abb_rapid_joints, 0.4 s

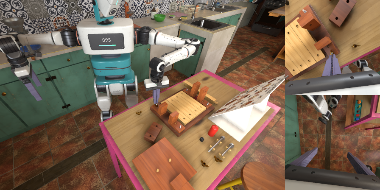R joints 103 85 -88 121 -82 102 -77, 339 -389 175, 0 0 -100, 92 40 0, 128. L joints 85 61 -89 119 86 -92 -116, 389 275 79, -1 5 -100, 11 -99 -5, 3. Torso joints 383. Base. Camera 971 121 678, -73 9 -68, 11 99 1
T_ROB_R: MoveAbsJ [103.0,85.3,-88.4,121.1,-81.5,102.0,-76.7], vmax, fine, tool0;
T_ROB_R: g_MoveTo 128.0;
T_ROB_L: MoveAbsJ [85.4,61.0,-88.5,118.6,85.9,-91.9,-116.0], vmax, fine, tool0;
T_ROB_L: g_MoveTo 3.1;
Set_torso [383.0];
Set_base [0.0,0.0,0.0];

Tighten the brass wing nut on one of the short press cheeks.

T_ROB_R: MoveAbsJ [102.9,85.2,-88.5,120.7,-81.6,101.9,-77.1], vmax, fine, tool0;
T_ROB_L: MoveAbsJ [84.8,60.6,-88.3,118.5,85.1,-90.1,-123.6], vmax, fine, tool0;
T_ROB_L: g_MoveTo 0.0;
Set_base [0.1,-0.1,0.0];
